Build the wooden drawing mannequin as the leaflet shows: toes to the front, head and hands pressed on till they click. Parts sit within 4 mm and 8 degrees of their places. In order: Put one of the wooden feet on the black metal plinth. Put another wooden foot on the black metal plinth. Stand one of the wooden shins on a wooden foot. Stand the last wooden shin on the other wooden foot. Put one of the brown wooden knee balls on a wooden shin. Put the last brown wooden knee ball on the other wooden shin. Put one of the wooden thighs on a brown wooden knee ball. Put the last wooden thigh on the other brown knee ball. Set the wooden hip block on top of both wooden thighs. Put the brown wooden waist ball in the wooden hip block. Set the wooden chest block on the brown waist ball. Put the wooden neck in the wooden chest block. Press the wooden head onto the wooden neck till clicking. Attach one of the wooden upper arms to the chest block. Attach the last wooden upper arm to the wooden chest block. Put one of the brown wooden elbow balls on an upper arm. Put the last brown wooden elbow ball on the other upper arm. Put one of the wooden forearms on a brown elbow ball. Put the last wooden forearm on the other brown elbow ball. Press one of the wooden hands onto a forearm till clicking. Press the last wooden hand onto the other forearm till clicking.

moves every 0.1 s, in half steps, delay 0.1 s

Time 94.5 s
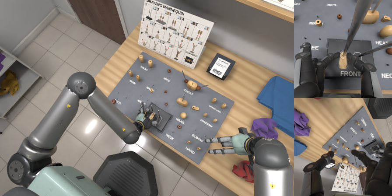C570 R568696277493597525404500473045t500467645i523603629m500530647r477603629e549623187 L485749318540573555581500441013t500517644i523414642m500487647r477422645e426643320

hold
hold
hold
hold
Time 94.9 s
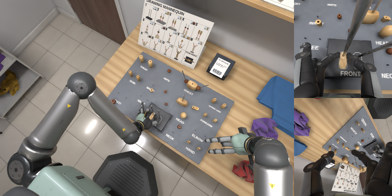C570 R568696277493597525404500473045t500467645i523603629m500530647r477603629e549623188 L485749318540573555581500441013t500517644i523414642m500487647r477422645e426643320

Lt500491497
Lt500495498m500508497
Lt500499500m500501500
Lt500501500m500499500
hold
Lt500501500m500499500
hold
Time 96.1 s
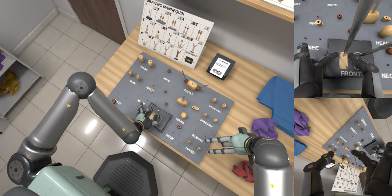C570 R568696277493597525404500473045t500467645i523603629m500530647r477603629e549623187 L485749318540573555581500441027t500524645i523406637m500479647r477410639e426643320

Lt500499500r500490493
Li500494495r500491493
hold
hold
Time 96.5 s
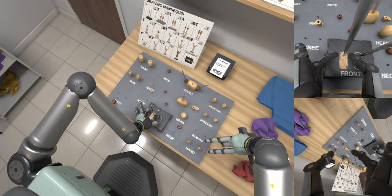C570 R568696277493597525404500473045t500467645i523603629m500530647r477603629e549623187 L485749318540573555581500441027t500523645i523404635m500479647r477399631e426643320

Li500496497
L495496496r500499499
L490490490
L480480482i500496496
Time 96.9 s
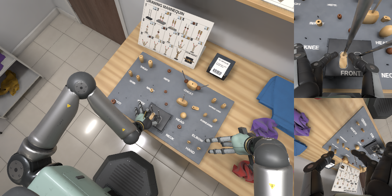C570 R568696277493597525404500473045t500467645i523603629m500530647r477603629e549623187 L485748317540573555581500441027t500523645i523401632m500479647r477398629e426642320

L467468474
L456456489498500501500
L446448528495500503500
L439448559495498503500
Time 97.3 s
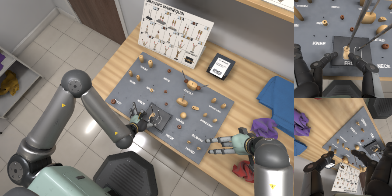C570 R569696277492597525404499473045t500467645i523603629m500530647r477603629e549623187 L478741315539574554581500441027t500523645i523398629m500479647r477398629e424637320

L436446573495498503500
L436444573493500505500
L438442572493500505500e348472527
L438444572493500505500e355480512
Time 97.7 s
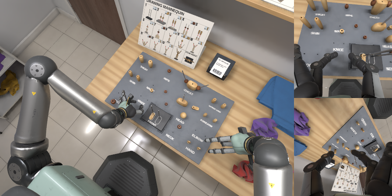C570 R568696277493597525404500473045t500467645i523603629m500530647r477603629e549623187 L462728333536578551581500441027t500523645i523398629m500479647r477398629e387627331

L438444572493498505500
L439444574495498503500e367514502
L436446573495498503500e375532499
L435446574493498505500
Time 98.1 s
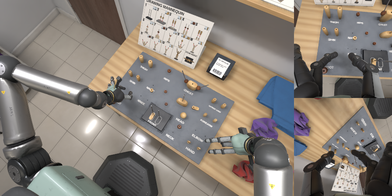C570 R568696277493597525404500473045t500467645i523603629m500530647r477603629e549623187 L449716348534581547582500442027t500523645i523398629m500479647r477398629e358629331

L436444576493500505500
L437444575496500505500
L440444571496498505500
L443446569495498503500e459504482
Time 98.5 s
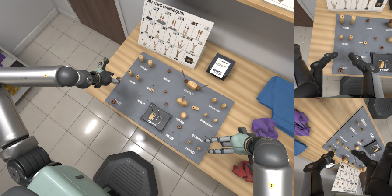C570 R568696277493597525404500473045t500467645i523603629m500530647r477603629e549623187 L435704365531584544582500443027t500523645i523398629m500479647r477398629e340633326

L448454562495498503500e473498485
L458464548496498505500
L473474531
L486484515
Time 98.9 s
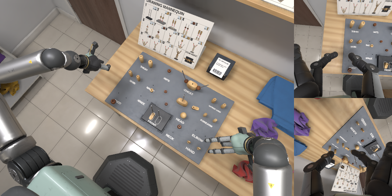C570 R568696277493597525404500473045t500467645i523603629m500530647r477603629e549624187 L427696375529586541582500443027t500523645i523398629m500479647r477398629e335633324

L493494505500500500500
hold
L499498498
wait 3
L502498496
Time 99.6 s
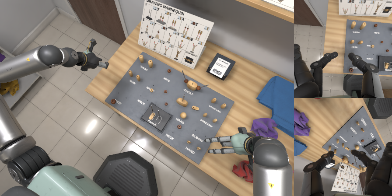C570 R568696277493597525404500473045t500467645i523603629m500530647r477603629e549623187 L425695376529587541582500443027t500523645i523398629m500479647r477398629e335633323

hold
hold
hold
B503500500
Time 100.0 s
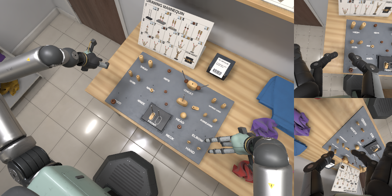C570 R568696277493597525404500473045t500467645i523603629m500530647r477603629e549623187 L426695376529587541582500443027t500523645i523398629m500479647r477398629e335633323

B513501500
B525502500
B532503500
B530503500
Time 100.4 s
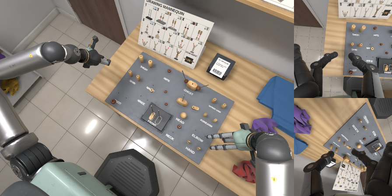C570 R573696285493597525404500473045t500467645i523603629m500530647r477603629e553623196 L430695384529587541582500443027t500523645i523398629m500479647r477398629e340633331

B521502500
hold
hold
L494490487
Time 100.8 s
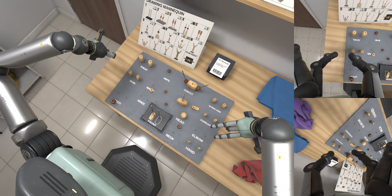C570 R575696290493597525404500473045t500467645i523603629m500530647r477603629e556623199 L433695389529587541582500443027t500523645i523398629m500479647r477398629e341633336

hold
hold
hold
hold
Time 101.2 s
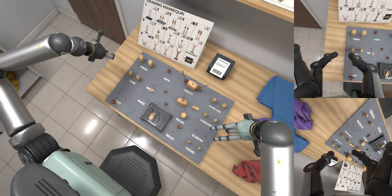C570 R576696290493597525404499473045t500467645i523603629m500530647r477603629e556624200 L433695389529587541582500443027t500523645i523398629m500479647r477398629e342633336

hold
hold
hold
R492506503497508499500t500503500m500497500
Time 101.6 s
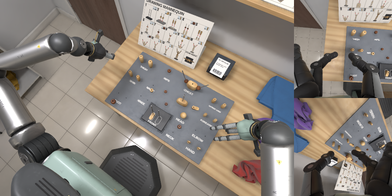C570 R575696290493597525404500473045t500467645i523603629m500530647r477603629e556623200 L433695388529587541582500443027t500523645i523398629m500479647r477398629e342633336

R483514507494518499500t500505500m500495500
R472520509492528498500t500505500m500495500
R466522511490534500500t500505500m500495500
R465524512488536501500t500502500m500499500
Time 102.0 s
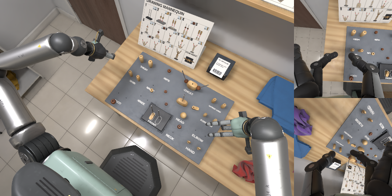C570 R570700292498598520400499492036t500472645i523603629m500525647r477603629e556624204 L433695389529587541582500443027t500523645i523398629m500479647r477398629e342633336

R465526512488536501500t500506499i500498501m500491498r500498501
R467526513488536501500t500501500i500500499m500499500r500500499
R467526513488536501500t500503499i500501500m500496499r500501500
R467526513489536502500t500501500m500502501
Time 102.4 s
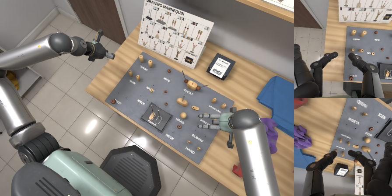C570 R563706295502599511402500520029t500475645i523602629m500521646r477602629e555624213 L433695389529587541582500443027t500523645i523398629m500479647r477398629e342633336

R466526511491536504500e490500548
R467526513489536505500
R467526513489536505500
R467526513490536507500
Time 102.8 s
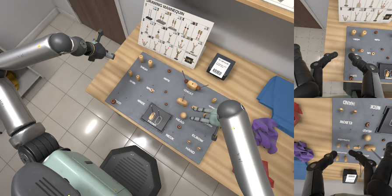C570 R556712298501600502411500546029t500476645i523603629m500522647r477603629e553625223 L433695389529587541582500443027t500523645i523398629m500479647r477398629e342633336

R469526512490536507500
R471526510490536507500e491512543
R473526514493536507500e486504539
R476526514494536509500e488508535
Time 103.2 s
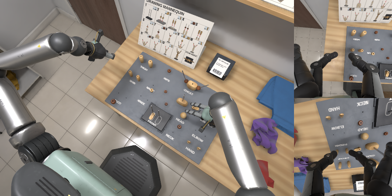C570 R550718301496600496427500569029t500476645i523603629m500522647r477603629e551627231 L433695389529587541582500443027t500523645i523398629m500479647r477398629e342633336

R479526515494536509500
R483524517494536509500
R487524516492536510500
R488524518495536511500
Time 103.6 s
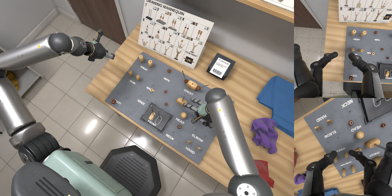C570 R545724305488599492449500586029t500476645i523603629m500522647r477603629e550632238 L433695389529587541582500443027t500523645i523398629m500479647r477398629e342633336

R491524518495536511500
R494524519496536512500
R496524519498536511500
R498524521498536511500
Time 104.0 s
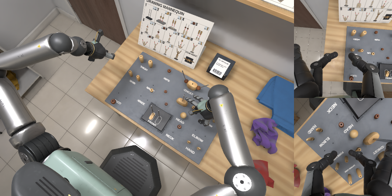C570 R543729310478597494475500597029t500476645i523603629m500522647r477603629e551639241 L433695389529587541582500443027t500523645i523398629m500479647r477398629e342633336

R500524522498536511500
R501524523500536510500
R503524522501536512500
R503524522502536511500
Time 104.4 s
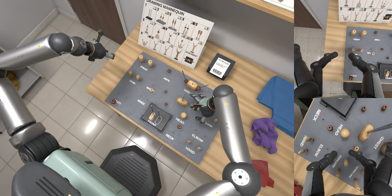C570 R543735315469595500502501600029t500476645i523603629m500522647r477603629e553647243 L433695389529587541582500443027t500523645i523398629m500479647r477398629e342633336

R502522520502536511500
R502522520504536512500e510532493
R500524522504536512500
R500524522505536511500
